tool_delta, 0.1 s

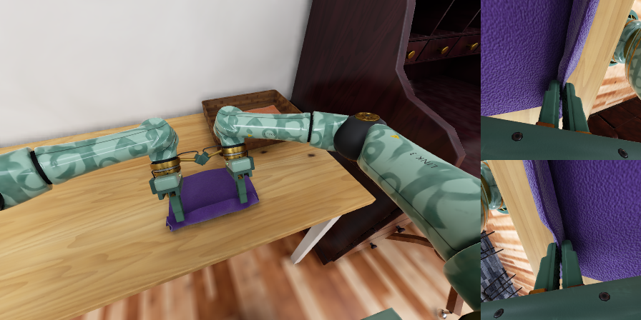R 6 430 267, 16 82 -54, -26 57 78, 5. L -159 429 213, 17 82 -54, 25 -57 -79, 6. Base. Head -14 46. Camera 1239, 0 72 70, 100 0 0

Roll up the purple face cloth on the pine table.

R500503500503500501499 L500498501497501500501 B500500500 E501500
